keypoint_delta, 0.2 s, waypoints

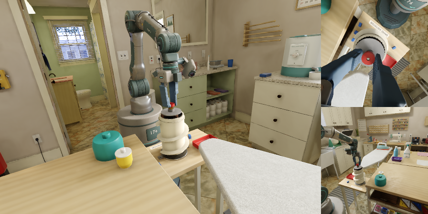R 35 228 673, 0 100 0, 68 0 73, 31. Camera 481, -3 34 94, 100 9 0

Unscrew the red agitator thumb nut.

R495502503523500499473500505
